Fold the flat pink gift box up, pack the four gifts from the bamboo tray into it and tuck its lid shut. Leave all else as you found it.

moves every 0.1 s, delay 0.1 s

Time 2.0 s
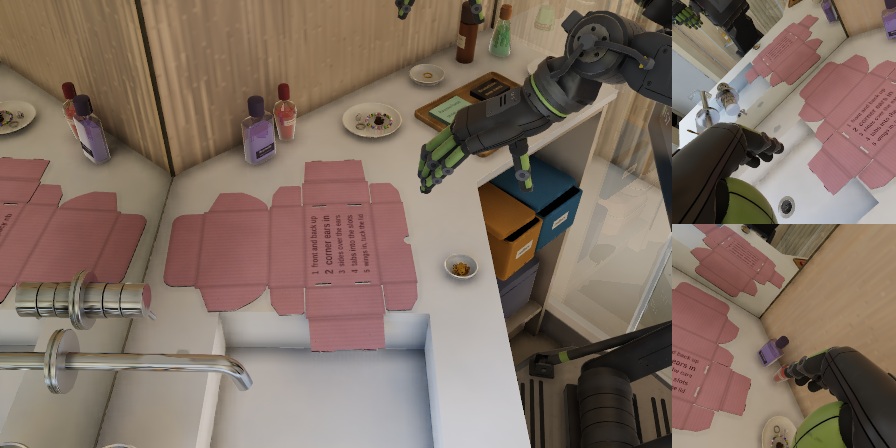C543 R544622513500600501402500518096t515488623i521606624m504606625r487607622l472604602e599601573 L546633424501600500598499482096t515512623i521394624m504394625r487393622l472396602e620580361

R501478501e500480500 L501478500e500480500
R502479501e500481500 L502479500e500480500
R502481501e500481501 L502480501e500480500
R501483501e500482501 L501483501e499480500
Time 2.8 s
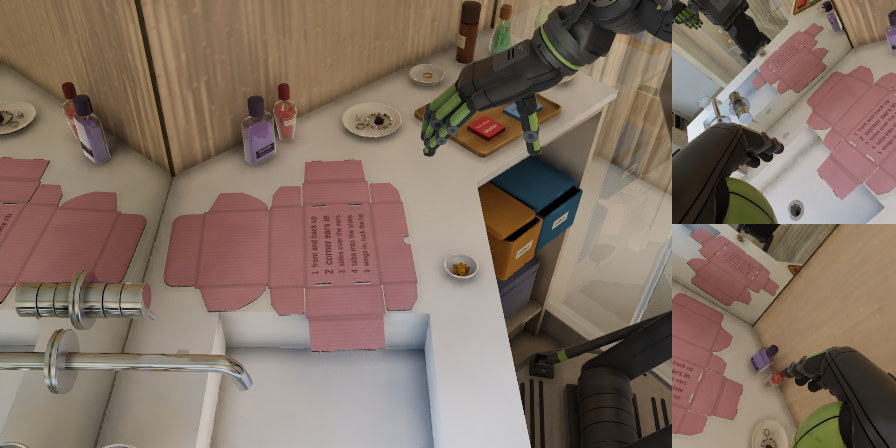C543 R544610513500600501402500518096t515488623i521606624m504606625r487607622l472604602e599588574 L546621424501600500598499482096t515512623i521394624m504394625r487393622l472396602e619567361

hold
hold
hold
B500503500
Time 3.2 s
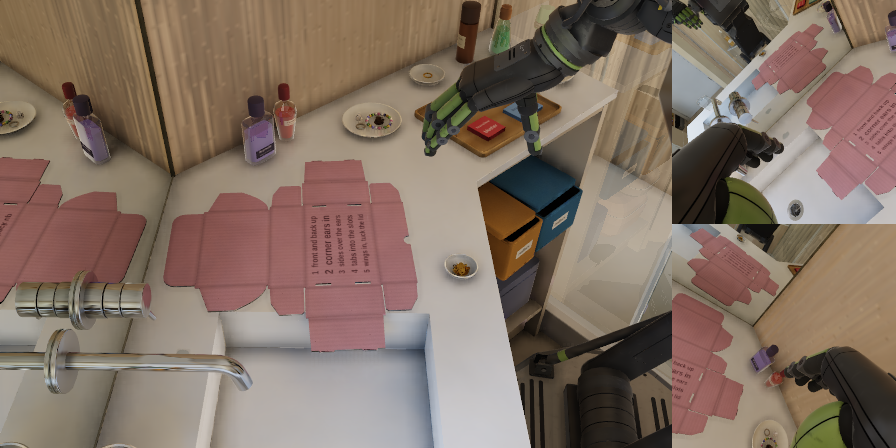C543 R544610513500600501402500518096t515488623i521606624m504606625r487607622l472604602e599588574 L546621424501600500598499482096t515512623i521394624m504394625r487393622l472396602e619567361

R501499501 B499512500
B497525500
B495537501
B495545501
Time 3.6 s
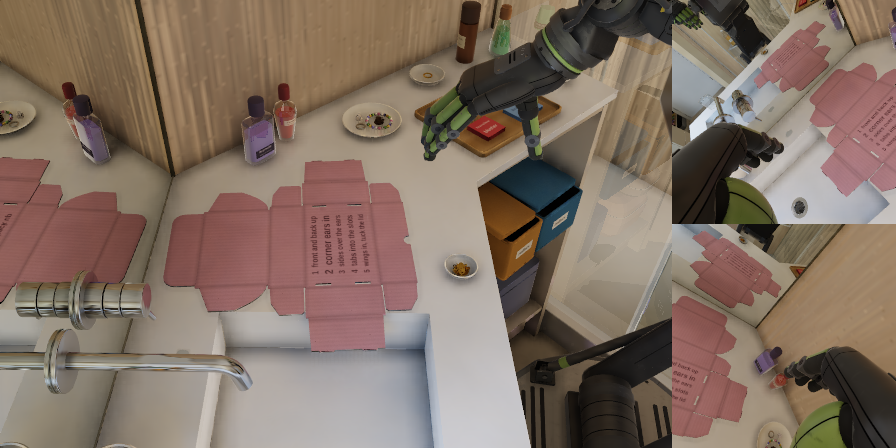C543 R543610505500600500402500518096t515488623i521606624m504606625r487607622l472604602e598587563 L545621416501600499598499482096t515512623i521394624m504394625r487393622l472396602e619567350

B495547501
B495544500
B496535500
B498522500
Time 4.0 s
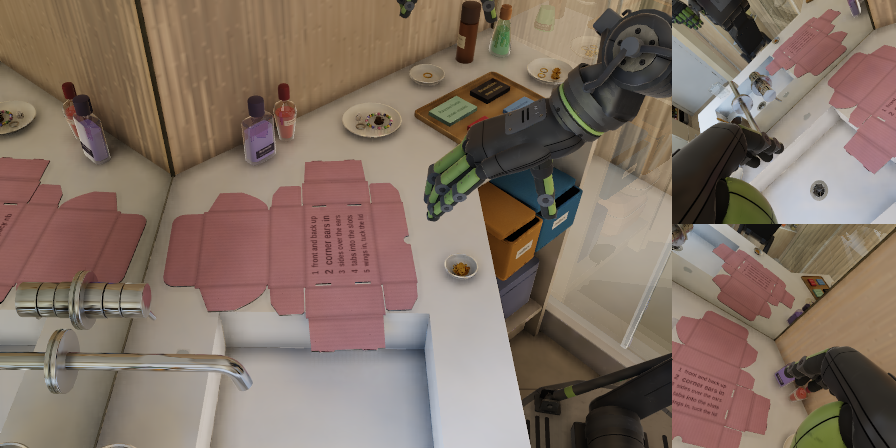C543 R541610481500600502402500518096t515488623i521606624m504606625r487607622l472604602e597588545 L544621393501600501598499482096t515512623i521394624m504394625r487393622l472396602e617567332

L502497509 B499508500
hold
hold
hold
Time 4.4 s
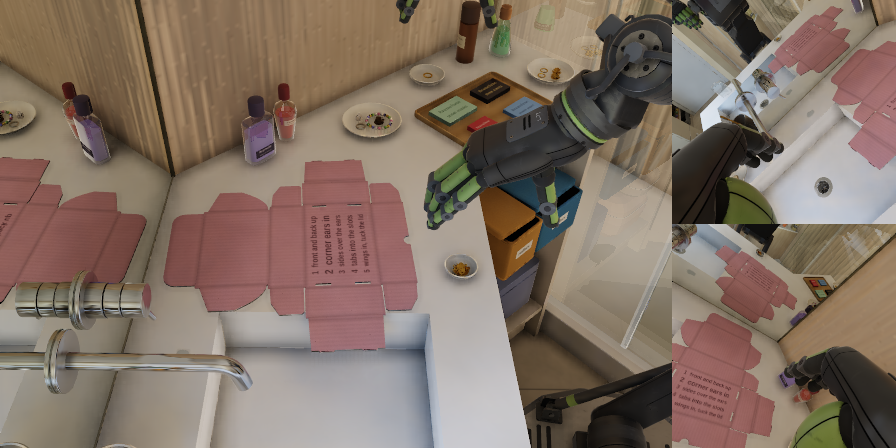C543 R542610483500600500402500518096t515488623i521606624m504606625r487607622l472604602e597588543 L544621395501600499598499482096t515512623i521394624m504394625r487393622l472396602e617566330

hold
hold
hold
hold
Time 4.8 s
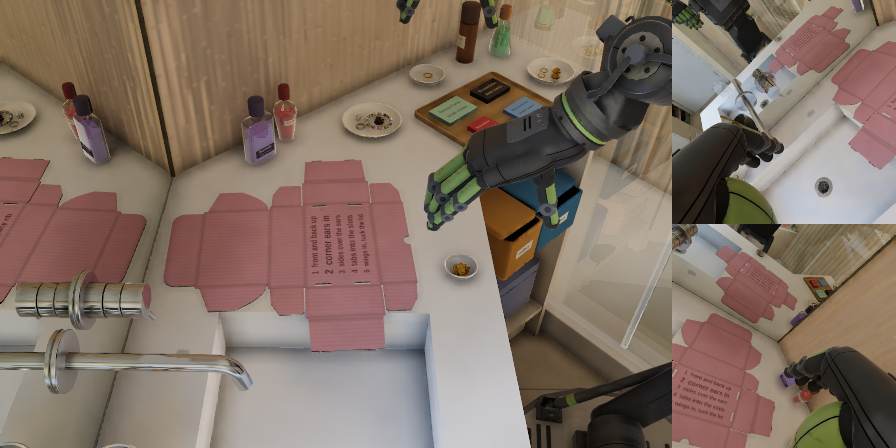C543 R542610481500600501402500518096t515488623i521606624m504606625r487607622l472604602e596588542 L544621392501600500598499482096t515512623i521394624m504394625r487393622l472396602e617567329

hold
hold
hold
L500499498
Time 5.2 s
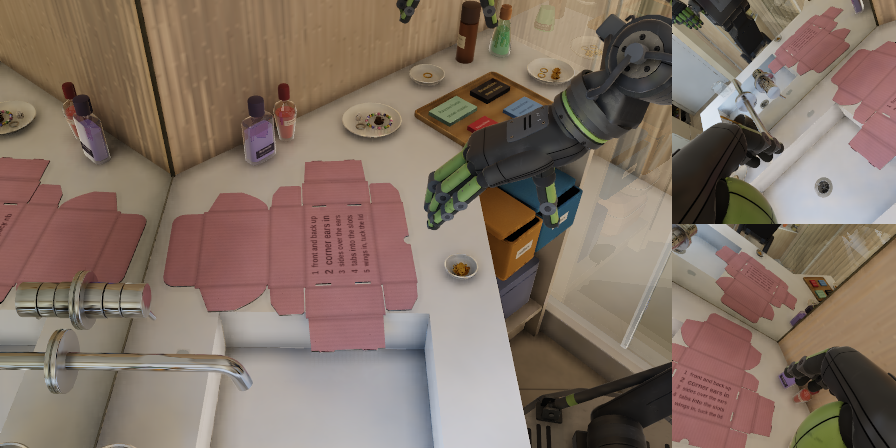C543 R542610482500600501402500518096t515488623i521606624m504606625r487607622l472604602e596588542 L544621393501600500598499482096t515512623i521394624m504394625r487393622l472396602e617567329

L499498493501498501500
L497498487503496501500
L494498482505494501500
L491498476505492502500
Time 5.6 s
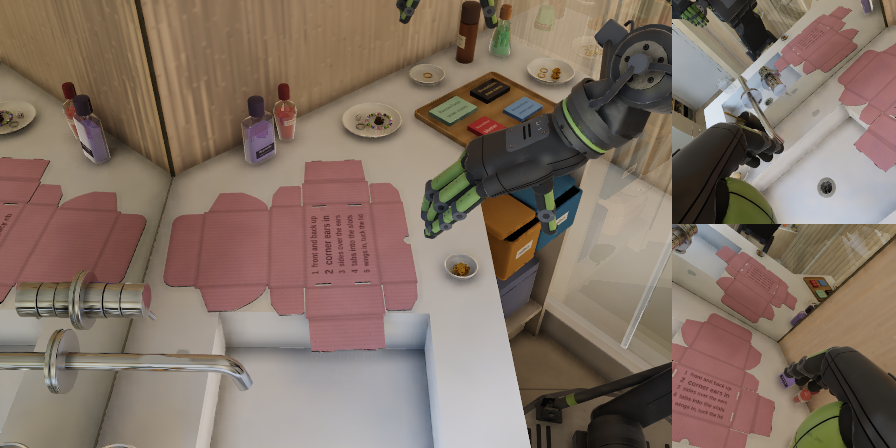C543 R542610481500600501402500518096t515488623i521606624m504606625r487607622l472604602e596588542 L542621388499600504599501487096t515512623i521394624m504394625r487393622l472396602e619571326

L490500471506490502500
L489503467508489501500
L489508465509488501500e507528483
L488513464510487500500
